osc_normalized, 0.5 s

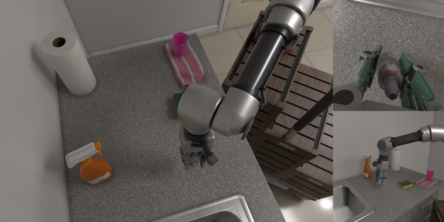R 336 648 104, -10 14 -99, 79 61 0, 34. Camera 296 868 802, 24 -40 -88, -88 -48 -1

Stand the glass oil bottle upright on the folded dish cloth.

[0.311, -0.611, 0.004, 0.002, -0.004, 0.103, 0.49]
